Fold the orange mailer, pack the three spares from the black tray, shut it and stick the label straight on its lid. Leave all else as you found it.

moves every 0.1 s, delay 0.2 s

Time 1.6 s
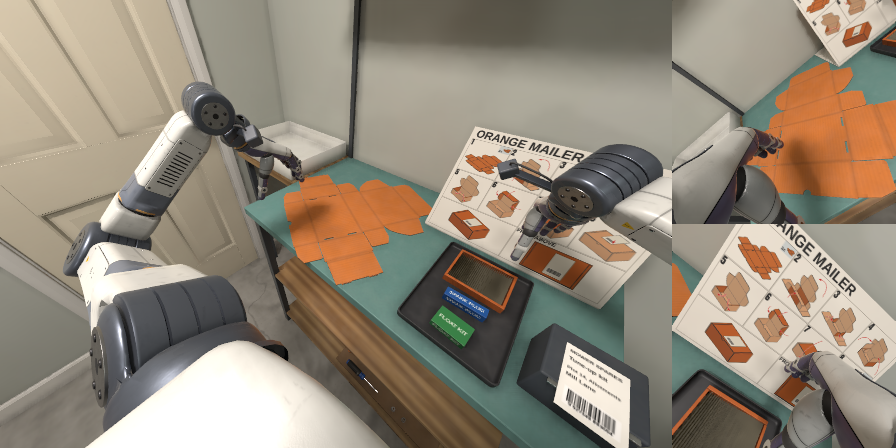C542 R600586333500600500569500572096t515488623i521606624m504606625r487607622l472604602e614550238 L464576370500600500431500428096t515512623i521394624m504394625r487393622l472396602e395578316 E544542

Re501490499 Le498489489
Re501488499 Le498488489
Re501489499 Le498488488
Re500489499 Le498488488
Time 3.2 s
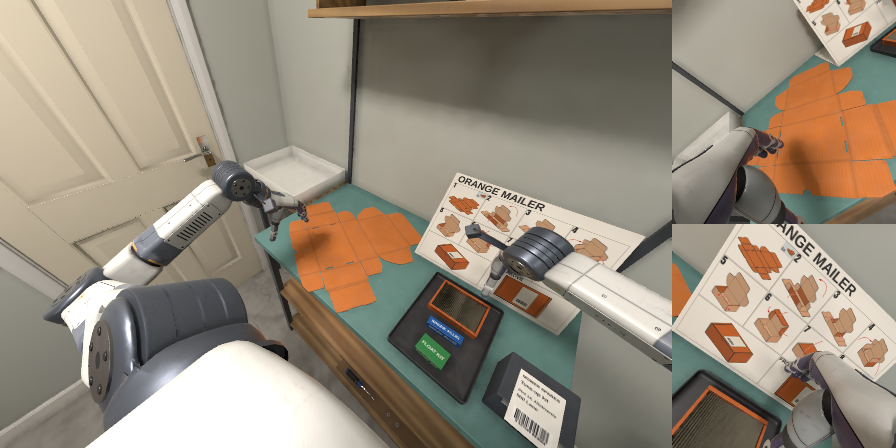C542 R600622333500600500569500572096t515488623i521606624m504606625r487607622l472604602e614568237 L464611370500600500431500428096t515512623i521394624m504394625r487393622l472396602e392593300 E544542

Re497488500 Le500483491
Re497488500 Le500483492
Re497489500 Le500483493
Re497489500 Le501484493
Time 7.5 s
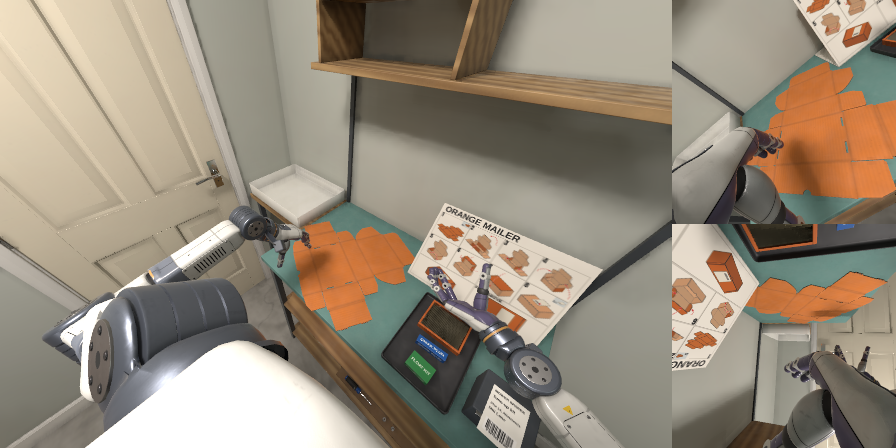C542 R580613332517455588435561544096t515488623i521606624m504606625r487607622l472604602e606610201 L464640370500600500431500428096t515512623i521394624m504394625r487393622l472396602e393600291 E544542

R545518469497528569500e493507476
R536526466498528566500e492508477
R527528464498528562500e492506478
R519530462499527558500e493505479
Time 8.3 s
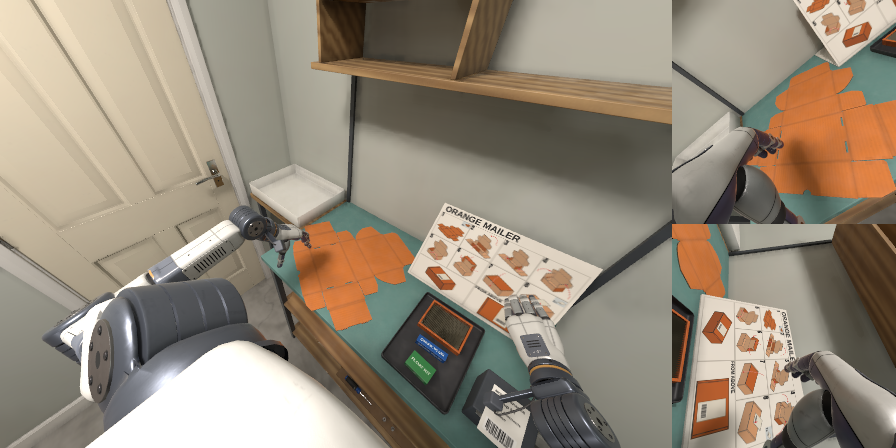C542 R609633305561566543484457589096t515488623i521606624m504606625r487607622l472604602e600615182 L464640370500600500431500428096t515512623i521394624m504394625r487393622l472396602e393600291 E544542

R493518472497519532500e496500488
R492515475497517526500e497500490
R493512479497515522500e498500491
R494509483497512517500e498500494
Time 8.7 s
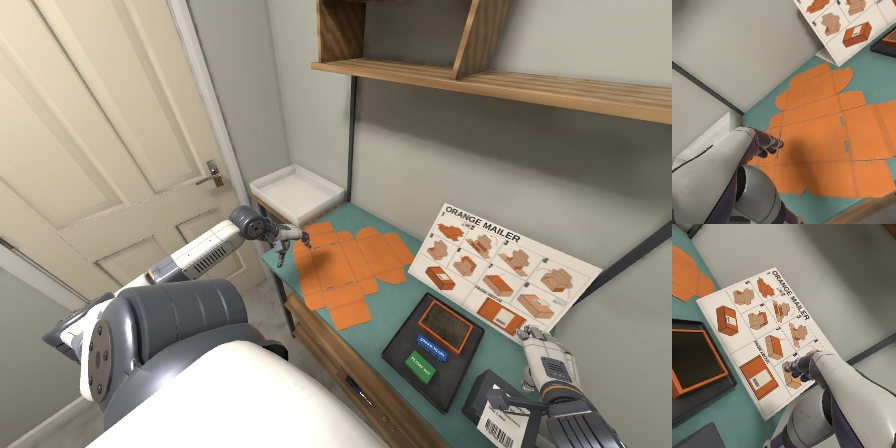C542 R606643292531591527530463588096t515488623i521606624m504606625r487607622l472604602e599616176 L464640370500600500431500428096t515512623i521394624m504394625r487393622l472396602e393600291 E544542

R495505488498508512500e499499496
R496503493499504507500e500499497
R499502497
hold
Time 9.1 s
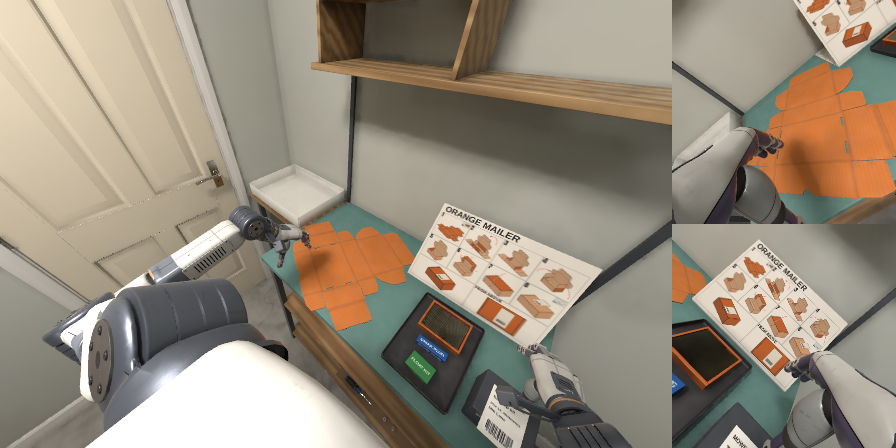C542 R603646285514597521550475583096t515488623i521606624m504606625r487607622l472604602e598616173 L464640370500600500431500428096t515512623i521394624m504394625r487393622l472396602e393600291 E544542

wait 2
B500501500
R499500500500501500500 B500507500
B500517500
B500529500
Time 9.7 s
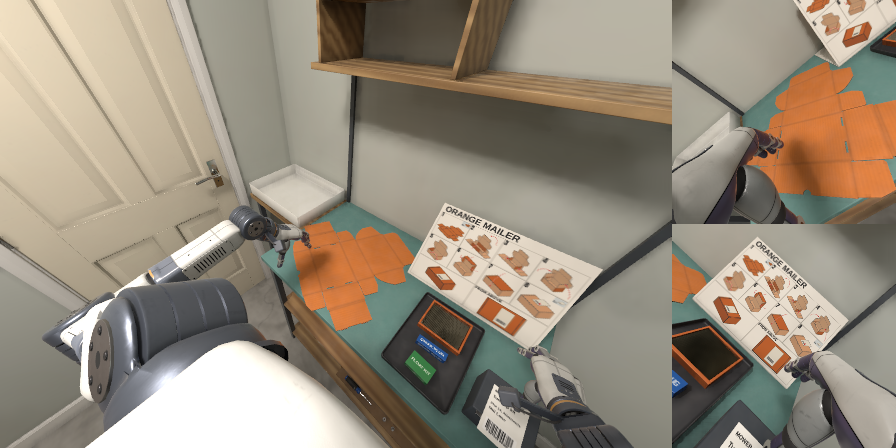C542 R603647285512597521551476583096t515488623i521606624m504606625r487607622l472604602e598615172 L464640370500600500431500428096t515512623i521394624m504394625r487393622l472396602e393600292 E544542

B500538500
B500547500
B500555500
B500561500
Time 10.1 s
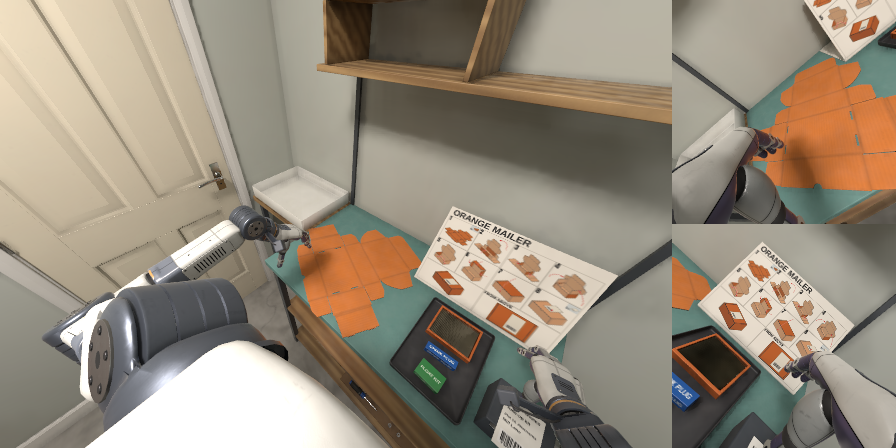C541 R602647285512597521552476582096t515488623i521606624m504606625r487607622l472604602e597616173 L464640370500600500431500428096t515512623i521394624m504394625r487393622l472396602e393600292 E544542

B500566500
B500570500
B500571500
B500572500
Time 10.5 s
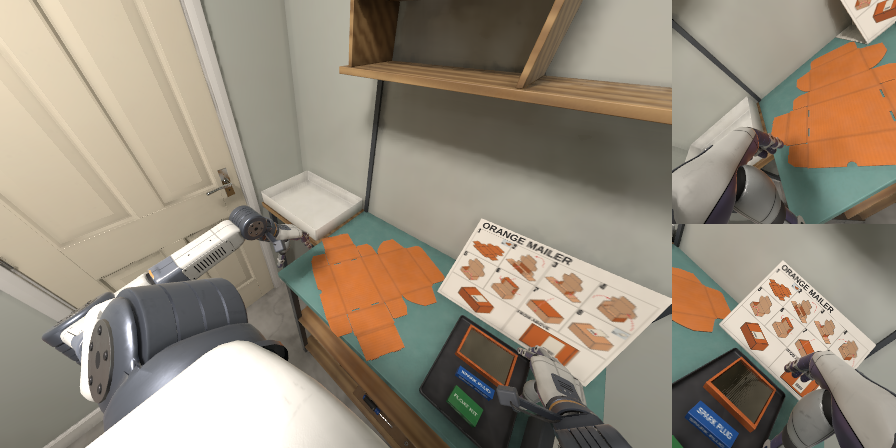C541 R602647285512597521552476582096t515488623i521606624m504606625r487607622l472604602e597616173 L464640370500600500431500428096t515512623i521394624m504394625r487393622l472396602e393600292 E544542

B500570500
B500568500
R501500500 B500563500
B500557500
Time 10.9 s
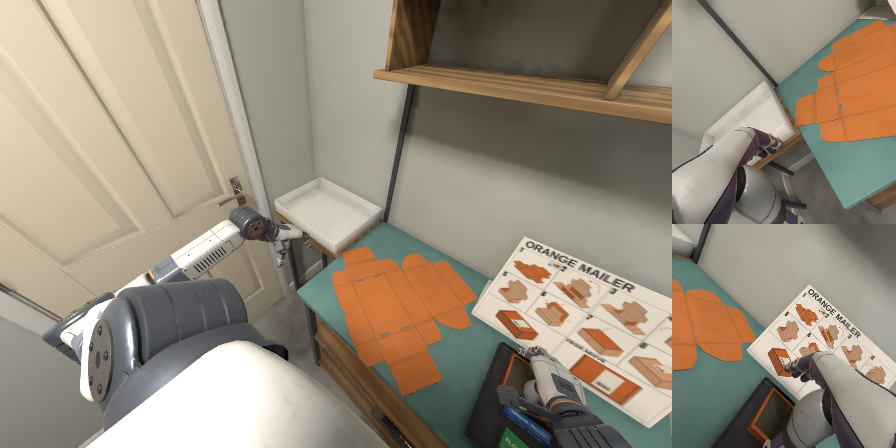C542 R603647285513597521552476582096t515488623i521606624m504606625r487607622l472604602e598616172 L464640370500600500431500428096t515512623i521394624m504394625r487393622l472396602e394600291 E544542

B500550500
B500542500
B500532500
B500521500
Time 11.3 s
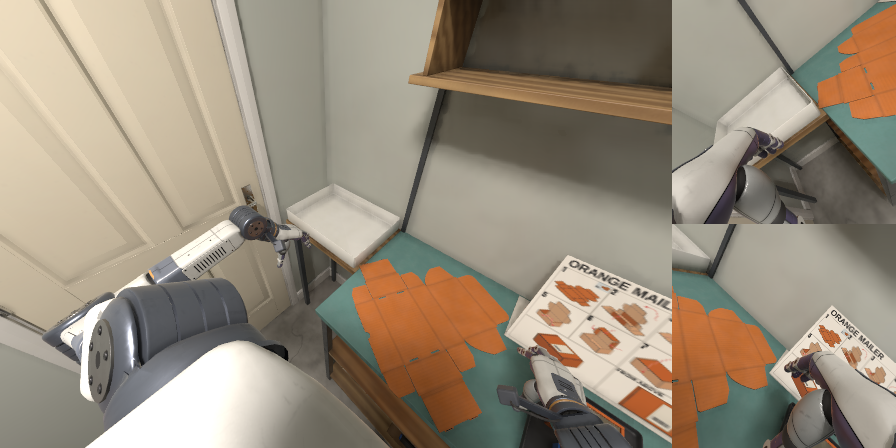C542 R603646285513597521551476582096t515488623i521606624m504606625r487607622l472604602e598616172 L465640370500600500431500428096t515512623i521394624m504394625r487393622l472396602e394600291 E544542

B500511500
hold
hold
hold
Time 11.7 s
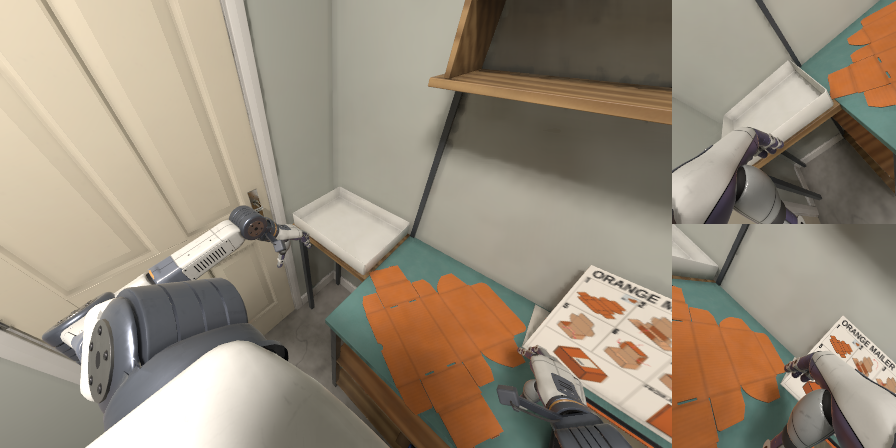C542 R603646285513597520551476582096t515488623i521606624m504606625r487607622l472604602e598616172 L465640369500600500431500428096t515512623i521394624m504394625r487393622l472396602e394600291 E544542

hold
hold
E497501
E480506
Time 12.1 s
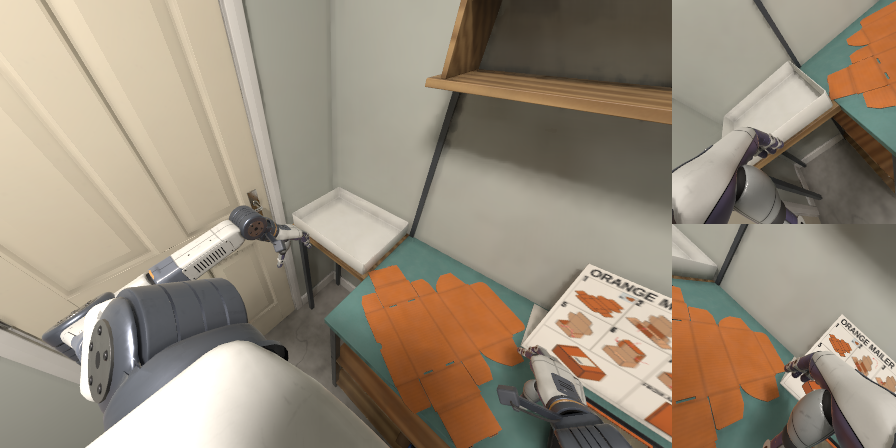C541 R603647285513597521552476582096t515488623i521606624m504606625r487607622l472604602e597616173 L464640370500600500431500428096t515512623i521394624m504394625r487393622l472396602e393600292 E544542

E451515
E416525
E386534
E367539
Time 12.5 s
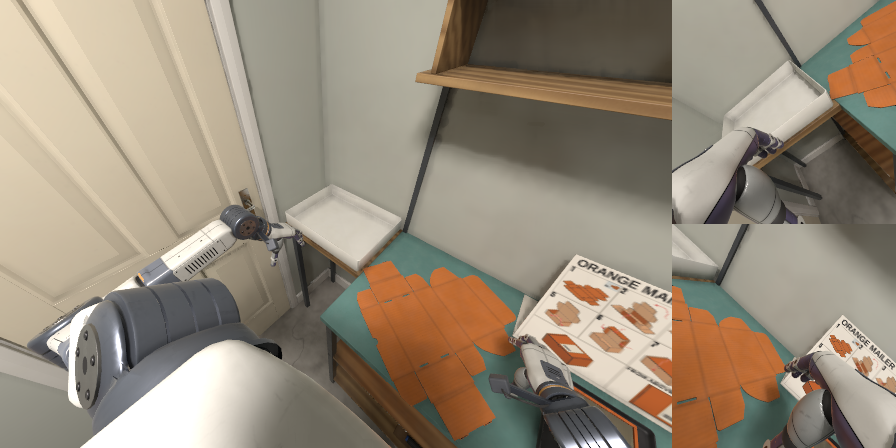C543 R599646292511597522546476585096t515488623i521606624m504606625r487607622l472604602e601615180 L455640367500600500436500423096t515512623i521394624m504394625r487393622l472396602e389599285 E540543

E363541
E375537
E402529
E439518
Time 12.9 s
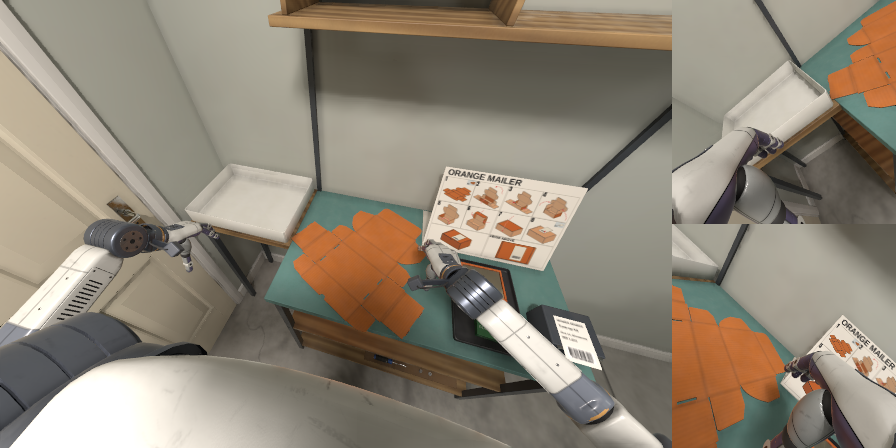C551 R556643334500597524499476597096t515488623i521606624m504606625r487607622l472604602e612612236 L393636331500600500480500402096t515512623i521394624m504394625r487393622l472396602e376596227 E511551

hold
hold
hold
hold
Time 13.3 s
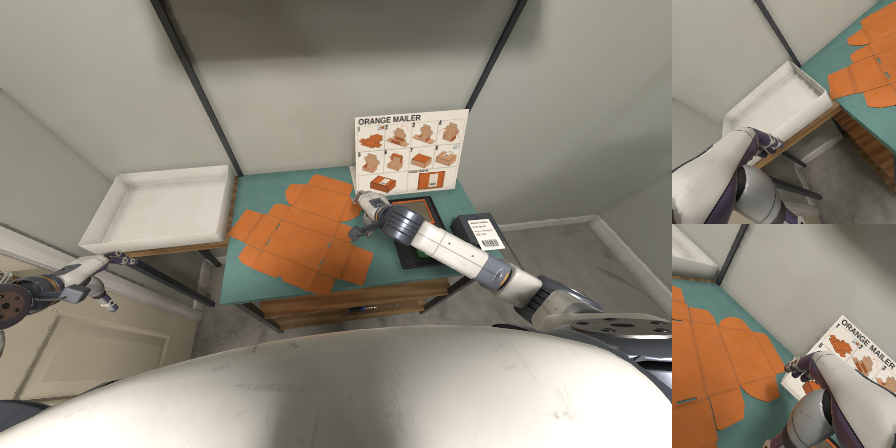C557 R518641349492597523467476591096t515488623i521606624m504606625r487607622l472604602e603610275 L366634292500600500514500401096t515512623i521394624m504394625r487393622l472396602e383594188 E492557

hold
hold
R500523501t500505501i500495501m500494500r500494500l500496502 L511506519t500495501i500505501m500506500r500506500l500504502
R499546503t500512501i500488501m500488500r500488500l500491505 L523512538t500489501i500512501m500512500r500512500l500509505
R499561503i500486501m500488500r500488500 L530515550t500489501i500514501m500512500r500512500
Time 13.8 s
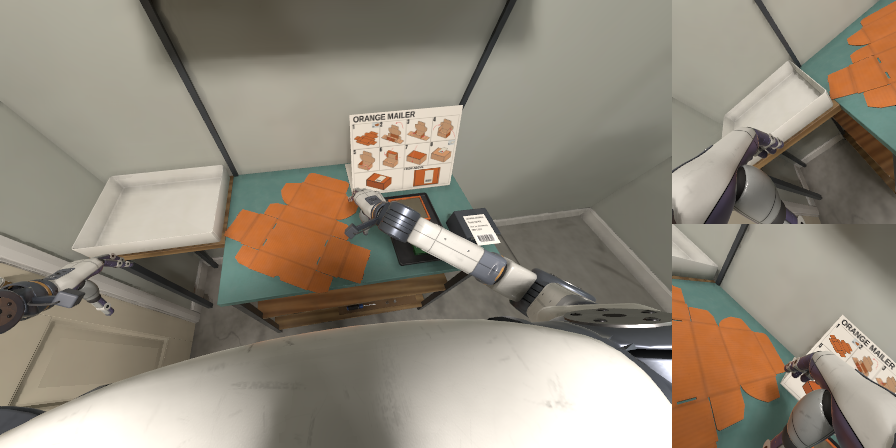C557 R516641349491597523466476591096t515488623i521606624m504606625r487607622l472604602e602610277 L365634291500600500515500401096t515512623i521395624m504394625r487393622l472396602e384594187 E491557

R499555504t500513500i500488500m500488500r500488500l500494503 L529515549t500487500i500511500m500512500r500512500l501506503
R499537501t500512500i500489500m500488500r500488500l501491503 L529515548t500488500i500511500m500512500r500512500l501508503
R499514500t500513500i500489500m500488500r500488500l501490502 L529514547502501500500t500488500i500511500m500512500r500512500l501510502
Rt500513500i500489500m500488500r500488500l500489501 L529514547504503500500t500487500i500511500m500512500r500512500l500511502e512526542
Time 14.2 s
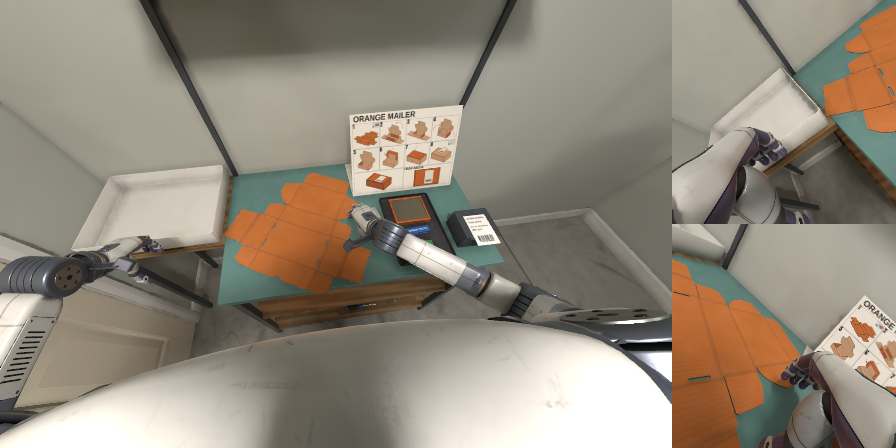C557 R516663350491597522466476591072t515503624i521589626m504591625r488591622l472595607e598615271 L376641309500600499515499401072t515497624i521410626m504409625r488409622l472405607e379598201 E491557

Rt500501500i500500499m500499500r500494500l500493500 L529513546506505500500t500499500i500502500m500503500r500506500l500508500
R500500500t500510499i500496499m500498499r500495500l500493500 L529514545507506500500t500491499i500504499m500502499r500505500l500507500
Rt500502500i500495500m500495500r500496500l500495500 L529514546508506500500t500498500i500505500m500505500r500504500l500503500
Rt500503500i500495500m500495500l500496500 L528514545508506500500t500496500i500505500m500505500l500504500
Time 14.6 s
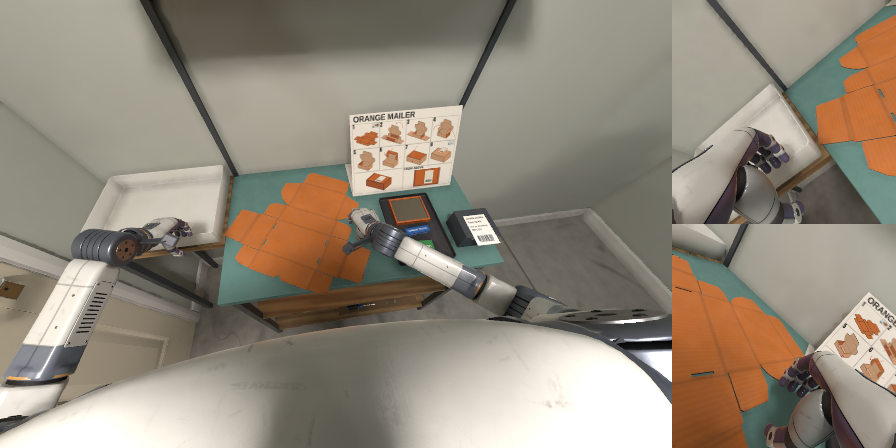C557 R516665350491597523466476591052t515514624i521580625m504581625r488579622l473582609e597616270 L388646329500600505511505401051t515487624i521420626m504420625r488421622l473418609e382607219 E491557

Rt500501500i500497500m500496500 L528513546508506500500t500498500m500504500
Rt501511499i500496500 L528514546507505501500t501487498i500506499m500502499
Rt502522495i500490498m500496499 L527515545507505501500t500498500i500501500m500501500
Rt500504500i500498500m500498500 L526515545507506500500t500493499i500504499m500503500
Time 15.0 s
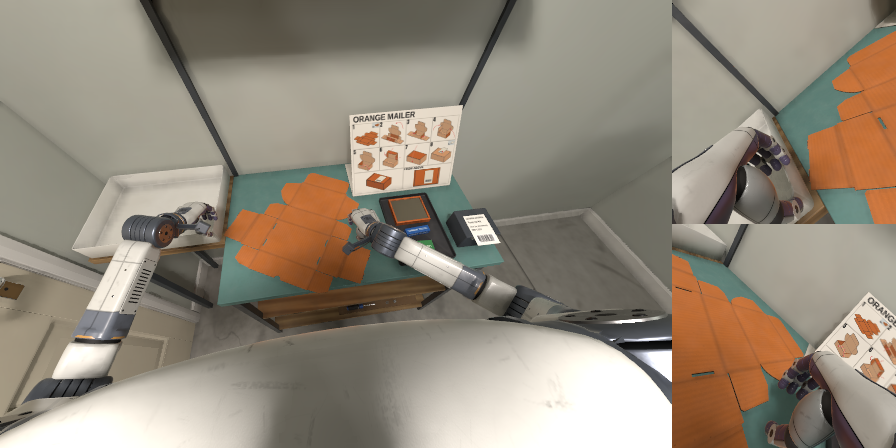C557 R516665350491597523466476591042t515519624i521575625m504576625r488575622l473577609e597616270 L399652348501599515502515401041t515481624i521426625m504425625r488425622l473423609e390614233 E491557

Rt499491502i500504501m500500501 L525515546507506500500t499505501i500497501m500500501
Rm500501501 L525516547505503500500
Rt499492501 L525518548
L525518550i500499500
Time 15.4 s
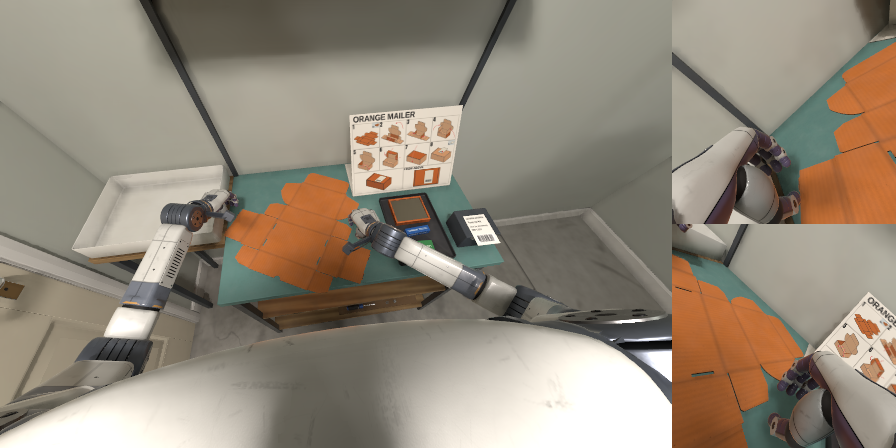C557 R516665350491597523466476591035t515524624i521573625m504574625r488575622l473577609e597616270 L410657367501597523494523403035t515477624i521427625m504427625r488425622l473423609e398618248 E491557

L523517547t500501500
L515511529
L506505511
hold
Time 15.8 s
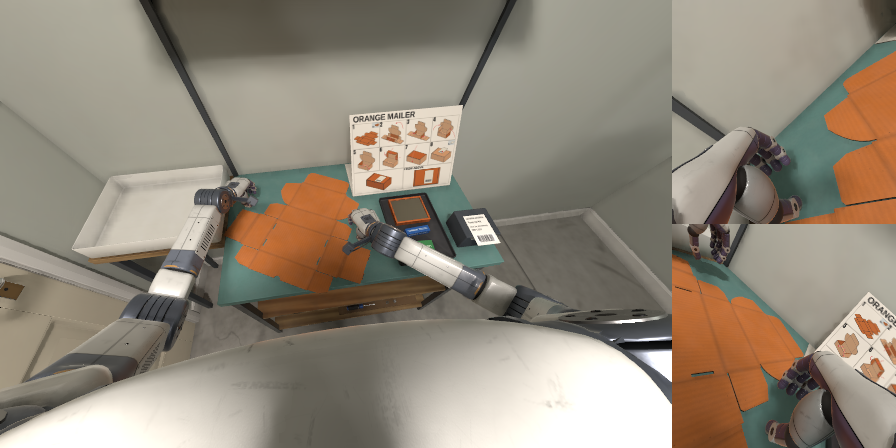C557 R516665350491597523466476591040t515519625i521574626m504574626r488575622l473577609e597616270 L419664386502597524494524403039t515480624i521426626m504426626r488425622l473423609e410616267 E491557

hold
hold
hold
hold
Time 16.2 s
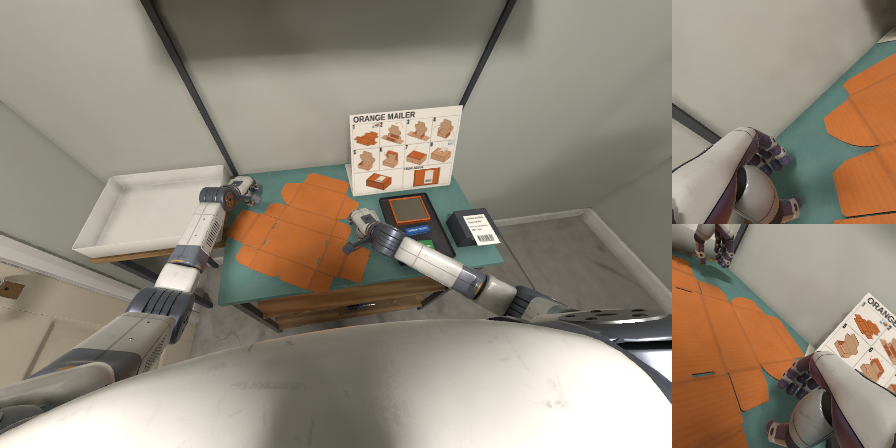C557 R516664350491597523466476591040t515519625i521574626m504574626r488575622l473577609e597616270 L420665387502597524495524403039t515480624i521426626m504426626r488425622l473423609e413615271 E491557

hold
R501508499 L499508498
R502516498e500501499 L499516498
R502521498e498503497 L500521498
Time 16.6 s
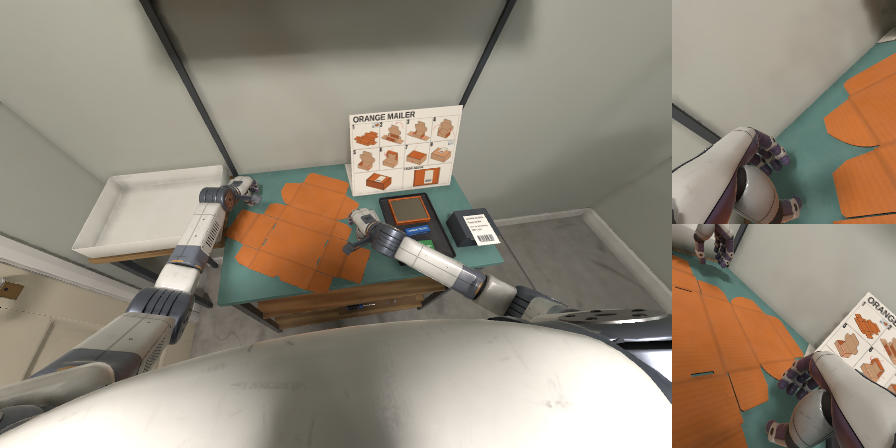C557 R516665350491597523466476591040t515519625i521574626m504574626r488575622l473577609e597616270 L420665387502597524495524403039t515480624i521426626m504426626r488425622l473423609e413615270 E491557

R501519500 L500519499
R500513499 L500513499
R500505499
R501503499500500499500
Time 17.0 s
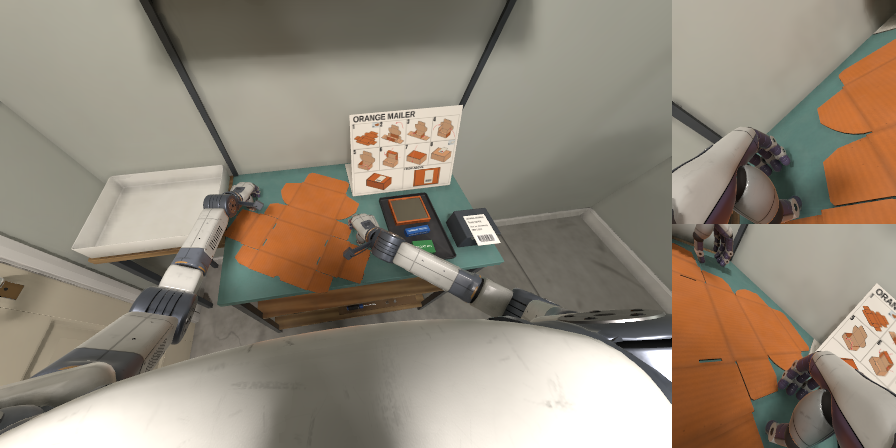C557 R516672350491597523466476591040t515519624i521574626m504574626r488575622l473577609e596617269 L420672386502597524495524403039t515480624i521426626m504426626r488425622l473423609e414616270 E491557

Rt501498500
Lt500502501
R501502499 L500502498t501503501
R501501495 L501502494
R501501492t500497501 L500502487
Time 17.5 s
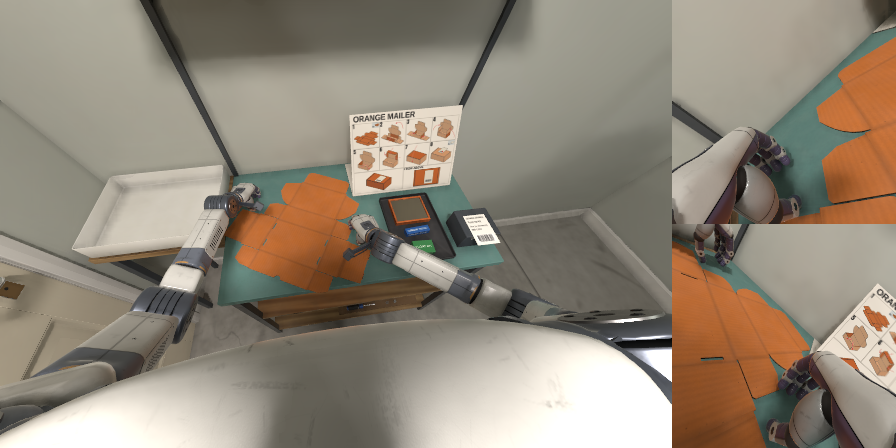C557 R516672350492597523466476591039t515521624i521574626m504574626r488575622l473577609e596618269 L420672386502597524495524403038t515479624i521426626m504426626r488425622l473423609e414616271 E491557

R500501491 L499502477t501504500
R500501492t500496501 L497502471t500505500
R499501493t500495501 L496502469
R499501493t501495500 L495502469t500505500
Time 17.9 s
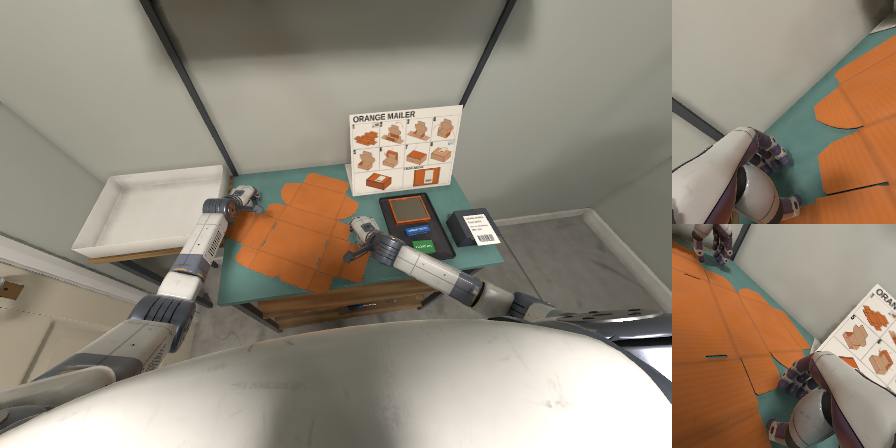C557 R516672347492597523466476591038t515522624i521574626m504574626r488575622l473577609e596618267 L420672381502597524495524403038t516479624i521426626m504426626r488425622l473423609e413618265 E491557

R499502494 L496502468
R499502493 L497502468
R499502493 L496502469
R499501493 L496502469t499504501
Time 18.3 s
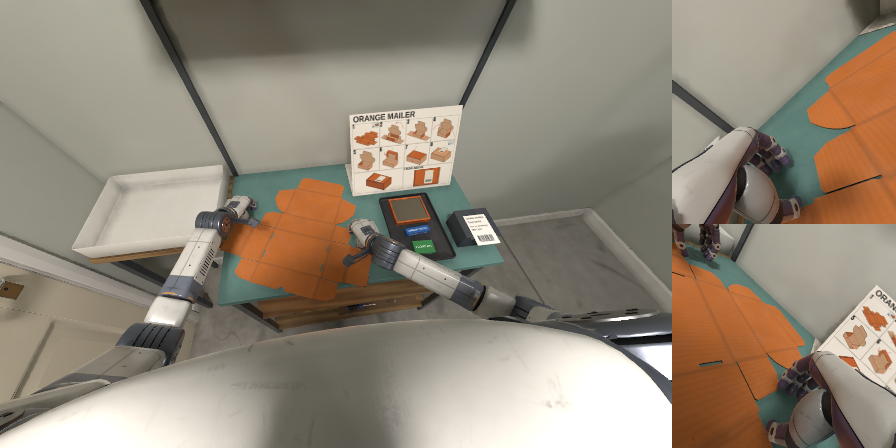C557 R516672345492597523466476591039t515520624i521574626m504574626r488575622l473577609e597618265 L418672369502597524495524403039t515480624i521426626m504426626r488425622l473423609e409622253 E491557

R499502493t501496501 L495502469
R499502493 L496502469
R499502493 L496502469
R499502493 L497502468
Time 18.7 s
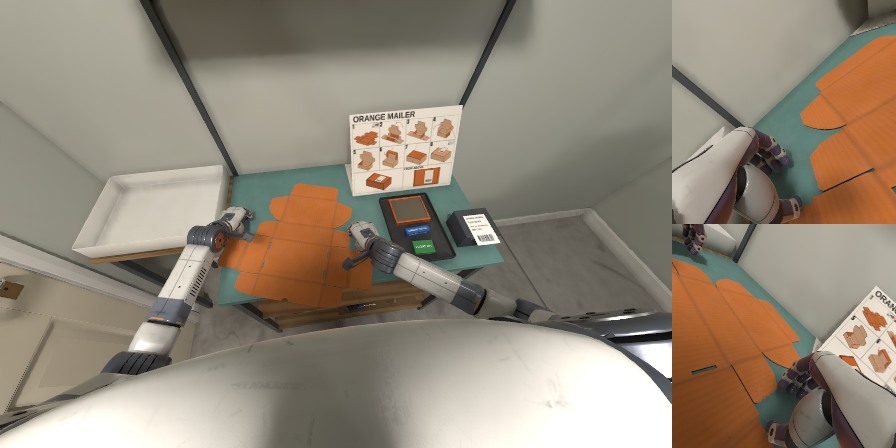C557 R515672342492597523466476591040t515519624i521574626m504574626r488575622l473577609e597619264 L417672357502597524495524403039t515480624i521426626m504426626r488425622l473423609e406623241 E491557

R499502493 L496502468
R499502495t501495501 L496502468
R500502497t501495500 L495502469
L496502469
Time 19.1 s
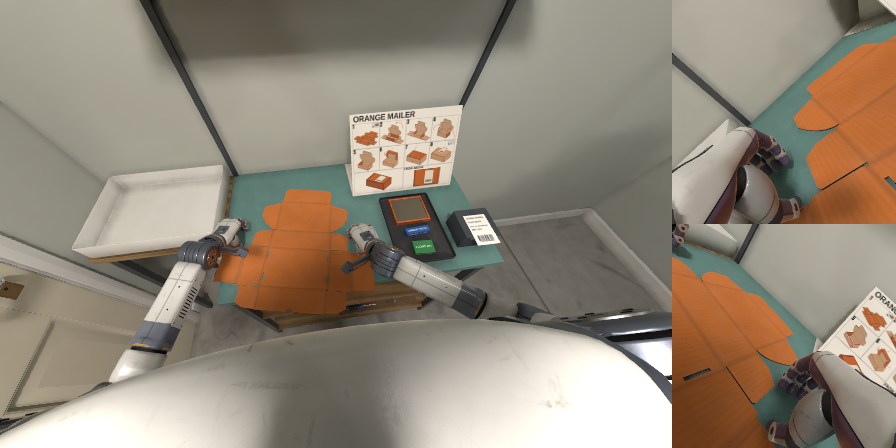C557 R515672340492597523466476591039t515520624i521574626m504574626r488575622l473577609e597619262 L416672345502597524495524403040t515481625i521426626m504426626r488425622l473423609e403623229 E491557

Rt501495500 L496502469t500505500
L496502468
L496502469
Rt500495501 L497502475
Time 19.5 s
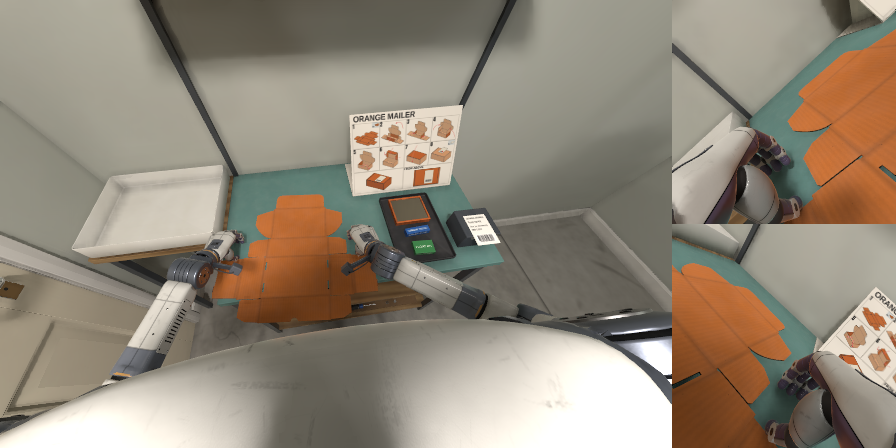C557 R515672339492597523466476591040t515519624i521574626m504574626r488575622l473577609e597619261 L414672333502597524495524403040t515481625i521426626m504426626r488425622l473423609e401621217 E491557

L498502487
L499502495t500504500
hold
hold
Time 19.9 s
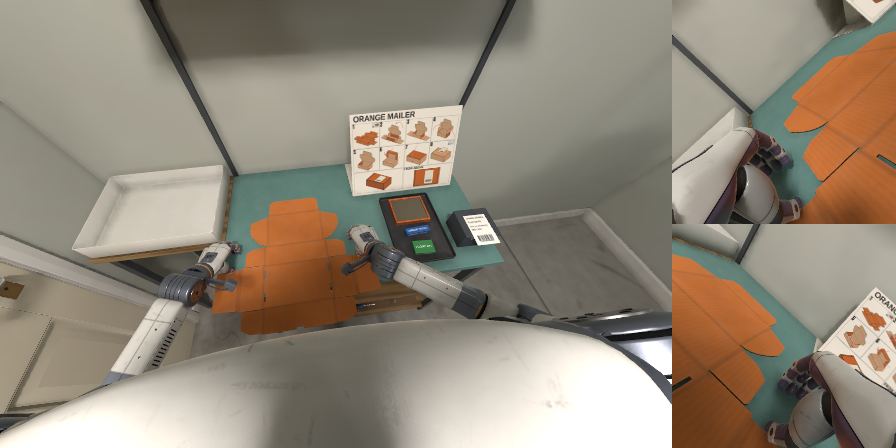C557 R515672339492597523466476591041t515519625i521574626m504574626r488575622l473577609e597619262 L413672324502597524495524403040t515481624i521426626m504426626r488425622l473423609e399618209 E491557

R500496499t500494500i500502500m500502500r500502500l500502500 L500496500t499506501i500498500m500497500r500498500l500497500
R499489496t499496500i500500499m500500499r500500499l500499500 L501491499500502500500t499511501i500494500m500493500r500494500l500494500
R493481484504498502500t499499500i500499500m500500499r500499500l500499500 L509490499499508501500t500517500i500485500m500485500r500486500l500489500
R488478469508496504500t500504500i500499500m500499500r500499500l500499500 L518492497498515502500t501510500i500487500r500487500
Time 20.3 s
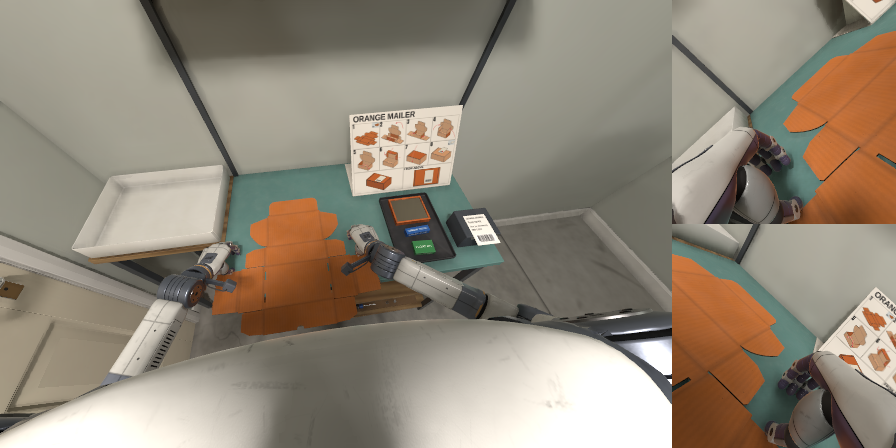C557 R515672339492597522466476591043t515517625i521575626m504575626r488575622l473577609e597619262 L413672323502597524495524403043t515483624i521425626m504425626r488425622l473423609e399618208 E491557

R484484457510495506500e506501463 L524494495497519503500
R483492451511495506500t500504500e503502456 L525496494497521503500t500499500l501499500
R483499449511495506500 L525498494497520502500l500498500
R483500449511495506500 L524499494497520502500l500497499
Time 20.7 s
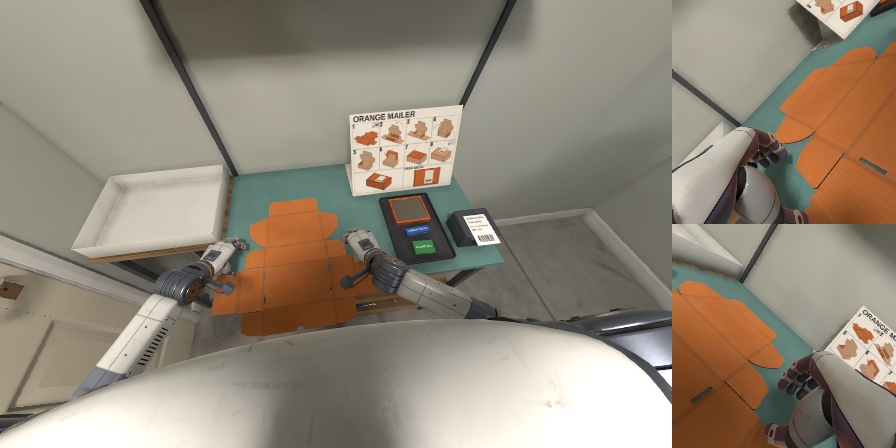C557 R511664329486594530463467587042t515517625i521574625m504574625r488575622l473577609e600619253 L419669322503598521478521405071t515497625i521411626m504411626r488411622l473412609e391613211 E491557

R484499449510495506500 L524500492497520502500
R484499449510495506500e493494447 L523501491497520502500e486489519
R485500448511495506500e493491451 L524502490496521502500e490492520
R485500450511495506500e495490462 L524502491496520502500e494494521
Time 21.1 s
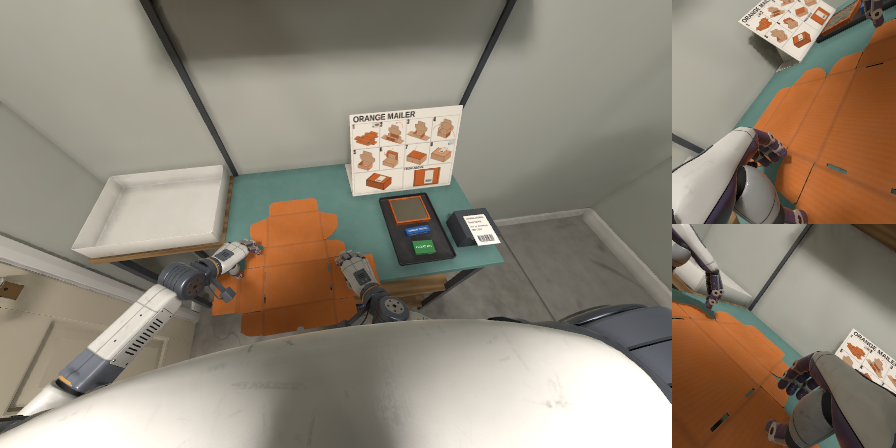C557 R504663309477587543461451578040t515519625i521574625m504574625r488575622l473577609e598619232 L429668319504599516451516414070t515496625i521411626m504411626r488410622l473411609e382607218 E491557

R485501450510495505500e500491477 L525501492497520503500
R484501450510495505500 L525500493497520503500
R486508454511495506500 L525498494496520502500
R488518458511494506500 L525497494496521502500
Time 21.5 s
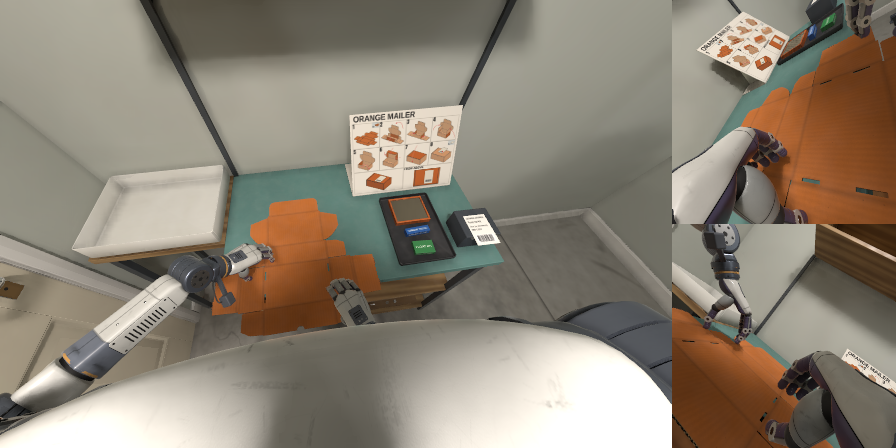C557 R497663289467578553460438568040t515519625i521574625m504574625r488575622l473577609e596616216 L439669316504599510429510431070t515496625i521411626m504411626r488410622l473411609e379604227 E491557

R494532472511494506500 L525498494497520502500
R498540485510495506500 L524500495497520502500
R501530496506497504500 L518509497496520503500
R500513500 L511516499497519502500
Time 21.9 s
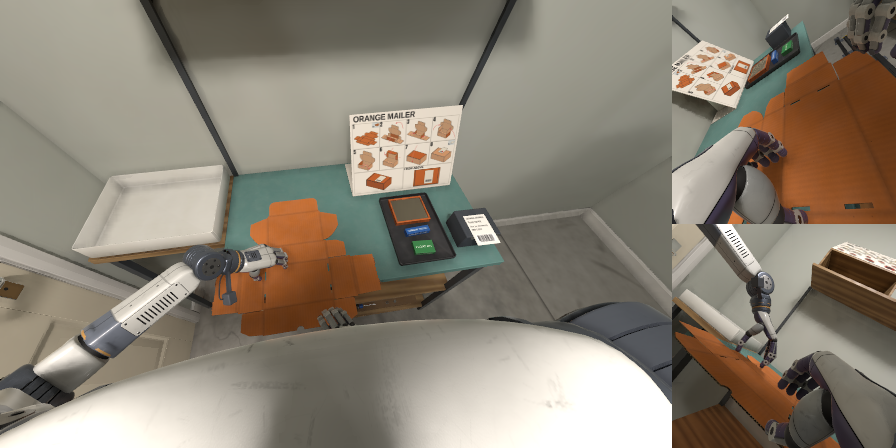C557 R492669272457567561461425554040t515519625i521574625m504574625r488575622l473577609e596617220 L449668313503600505412505453070t515496625i521411626m504411626r488410622l473411609e380605236 E491557

L504516499498512501500
L501511499
L500506499
L500507499i500499500
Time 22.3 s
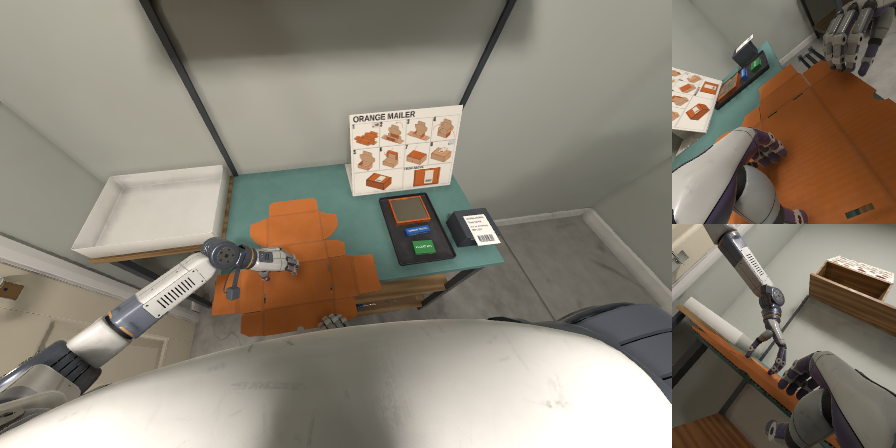C557 R492676271453562563463421549040t515519625i521574625m504574625r488575622l473577609e593620224 L454673311500600500403501476070t515496625i521411626m504411626r488410622l473411609e384607243 E491557

L499509500t500495500i500502500m500501500
L499511500t501490500i500504500m500502500
L498512499
Lt500491500m500501500
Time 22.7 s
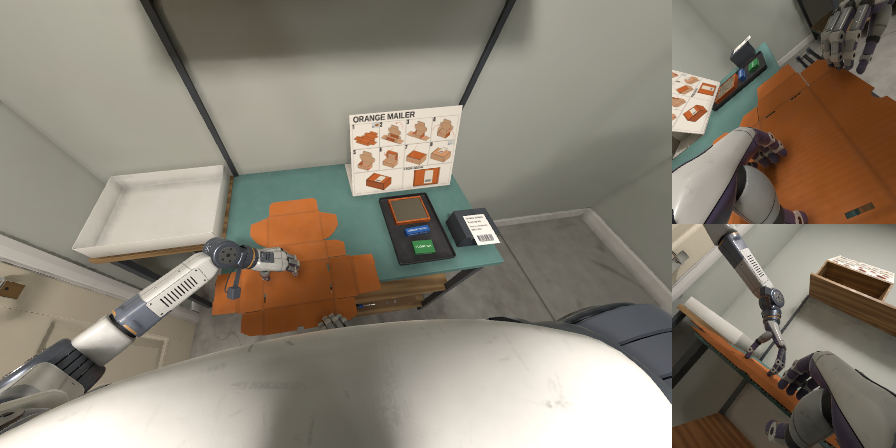C557 R492676272453562563463421549040t515519625i521574625m504574625r488575622l473577609e593620225 L454673312501600501403501476070t515497624i521411626m504412625r488410622l473411609e384608244 E491557

Lt500492500i500502500m500500501
Lt500494500
L498511499t500495500m500499500
L498511499499500501500i500501500
Lt500496501
R500501502
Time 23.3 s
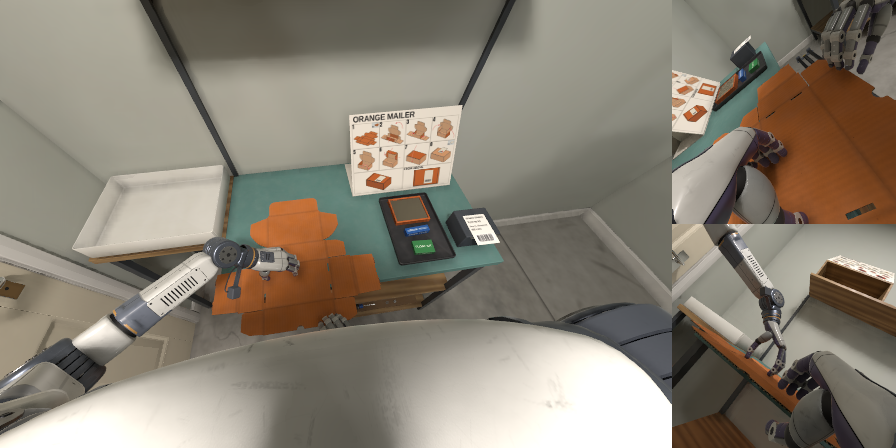C557 R492676272453562563463421549040t515519625i521574625m504574625r488575622l473577609e593620225 L454673312501600501403501477071t515498624i521411625m504412625r488410622l473411609e384608245 E491557

hold
Lt500497500
R499500502
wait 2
R496499518
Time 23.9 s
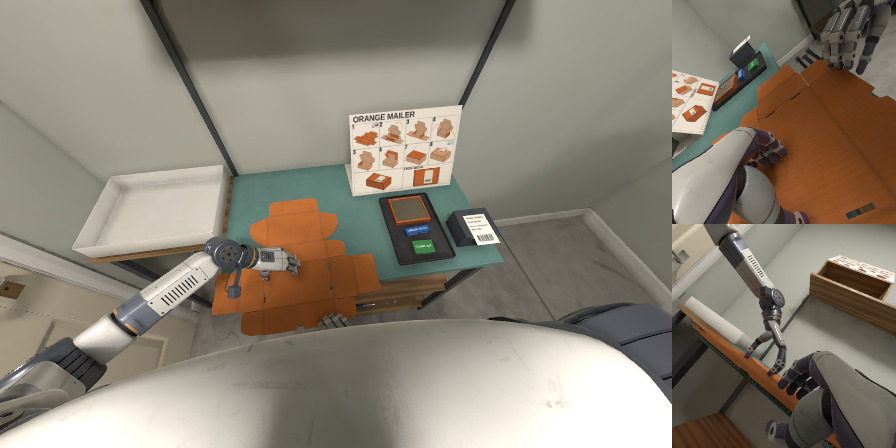C557 R492676272453562563463421549040t515519625i521574625m504574625r488575622l473577609e593620225 L454673312501600501403501477071t515498624i521411625m504413624r488410622l473411609e384608245 E491557

R493496532
R493483531498501499500
R496471516495502497500e507492487
R497466511491504495500e504489471
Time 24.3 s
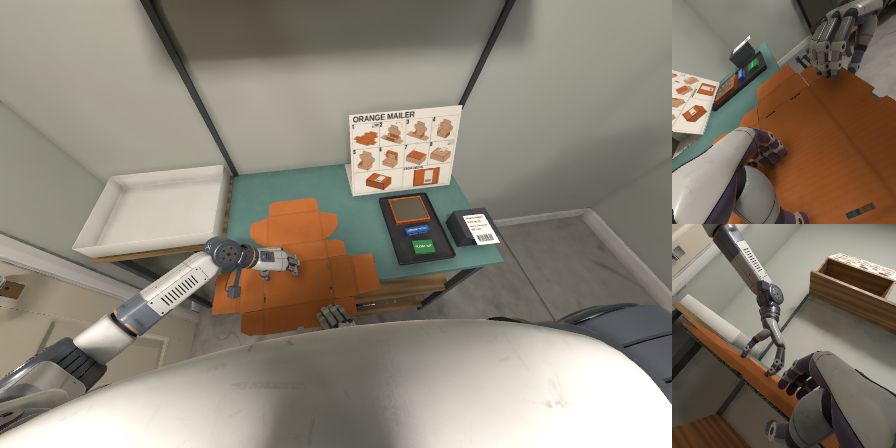C557 R490675279453562563463421549040t515519625i521574625m504574625r488575622l473577609e592621228 L454673312501600501403501477071t515498624i521411625m504413624r488410622l473411609e384608245 E491557

R496468515488505493500t500502499
R495473520487505492500t500504499
R495477523487505492500t500506499
R495482526488505493500t500508499e470503477
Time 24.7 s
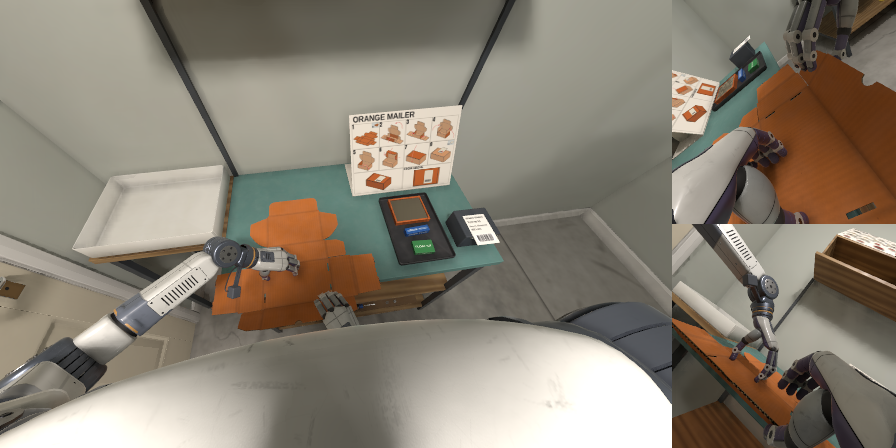C557 R489664285462573556460432561045t515514625i521574625m504574625r488575622l473577609e593619219 L454674313501600501403501477071t516498624i521411625m504413624r488410622l473411609e384608245 E491557

R494486529488505493500t500510499e478512504
R494492531487505493500t500512499e485519529
R493499533486505492500t500513498e485522541
R492504536485505491500t500513498
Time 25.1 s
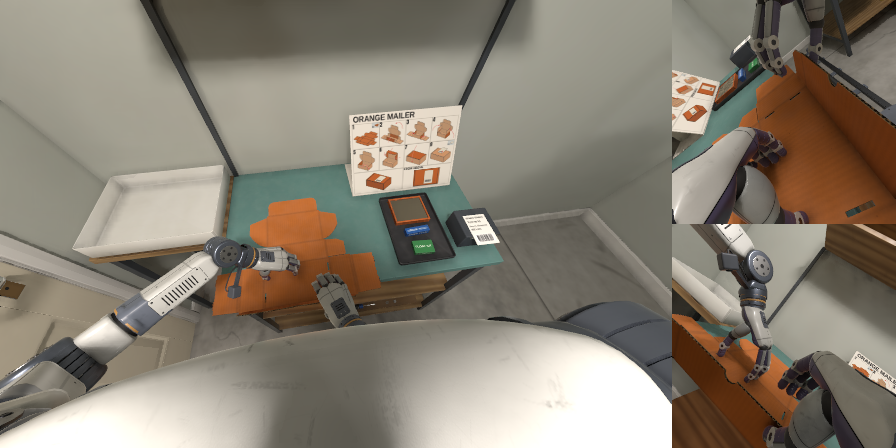C557 R488657294473585545459447575046t515513625i521574625m504574625r488575622l473577609e582620210 L454674313500600501403501477071t516497624i521410625m504412624r488410622l473411609e385608245 E491557

R492511536484506490500t500513498
R494515531486505491500t500512499
R496516520491503494500
R500516508
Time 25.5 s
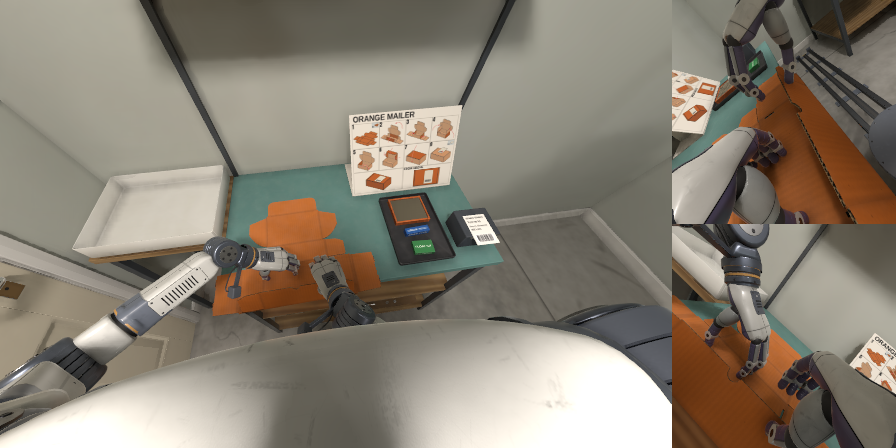C557 R486660307486595528461469586040t515519624i521574625m504574625r488575622l473577609e574628226 L454674313500600501403501476071t516497624i521410625m504412624r488410622l473411609e384608245 E491557

R501516502
R501518502t501504499
R501521503t502500500
R501522503t502498501
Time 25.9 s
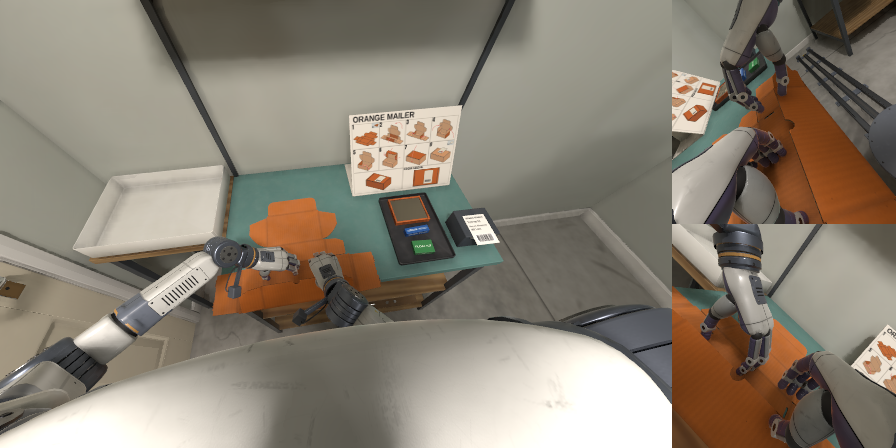C557 R485663310489597524461474588033t514527623i521574625m504574625r488575622l473577609e570630232 L454674313500600501403501476071t516497624i520410625m504412624r488410622l473411609e384608246 E491557

R502520503t503495502
R502518503t504492503
Rt505490504
Rt506487504
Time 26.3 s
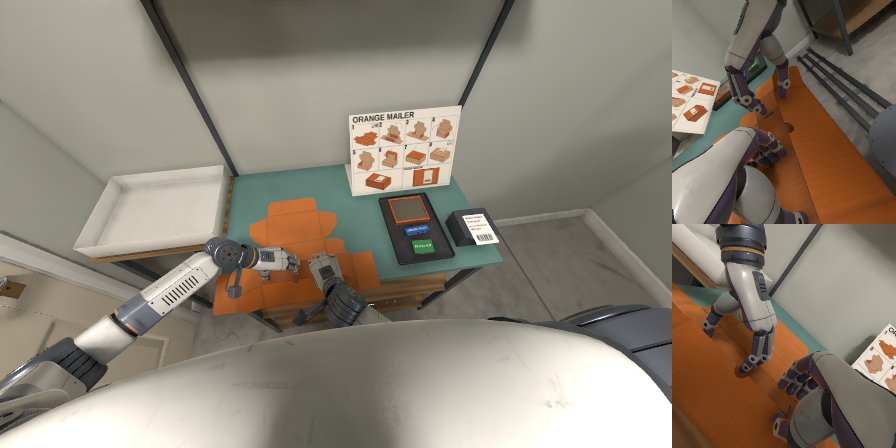C557 R485665310489596524461474588030t512530621i521574625m504574625r488575622l473577609e569630232 L454674313500600501403501476071t515497624i520410625m504412624r488410622l473411609e384608246 E491557

Rt506485504
Rt507483504
Rt507482504
Rt508480504
Rt507482502
R502511502
